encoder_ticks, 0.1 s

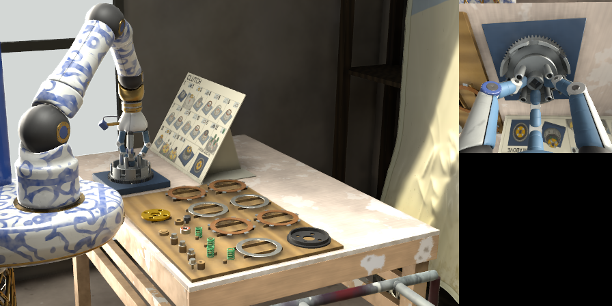R joints -53 46 17 87 -17 50 1, 289 472 77, 0 -1 -100, 26 97 -1, 21, tips 0 -23 147, 19 11 147, -8 5 142. Torso joints 531. Base. Camera 144 -1590 708, 20 94 -29, 98 -21 1
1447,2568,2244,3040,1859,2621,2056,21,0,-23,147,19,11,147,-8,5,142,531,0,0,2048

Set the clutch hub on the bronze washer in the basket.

1448,2568,2244,3040,1860,2622,2056,23,0,-24,146,21,12,146,-10,6,142,531,0,0,2048
